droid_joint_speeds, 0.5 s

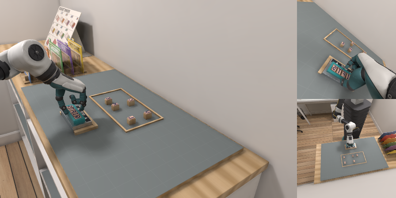R joints -10 30 112 8 -70 39, 396 -394 61, -1 1 -100, 90 -43 -2, 21, tips 15 22 124, 15 73 125, 6 44 71, -10 41 63, -21 39 58. Torso joints 448. Base. Camera -60 -945 440, 77 45 -45, 52 -86 2

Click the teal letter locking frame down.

[0.00, -0.03, -0.04, -0.02, 0.04, -0.02, 0.73, 0.000, 0.001, 0.000, 0.000, 0.000, 0.000, 0.000, -0.002, 0.006, 0.000, 0.000, 0.006, 0.000, 0.000, 0.000, 0.000, 0.000, 0.000, 0.000]
